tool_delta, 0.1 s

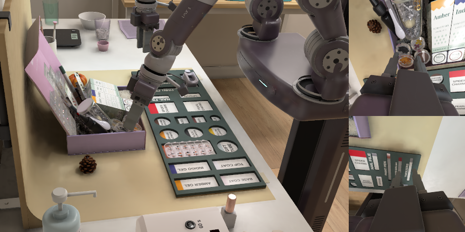R -52 545 1306, 1 100 1, -53 0 85, 30. L -59 602 938, -33 94 -13, 14 19 97, 45. Base. Camera 674, 5 52 85, 100 -9 0

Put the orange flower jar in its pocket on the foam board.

R500500500 L500500500500501500497 B500500500
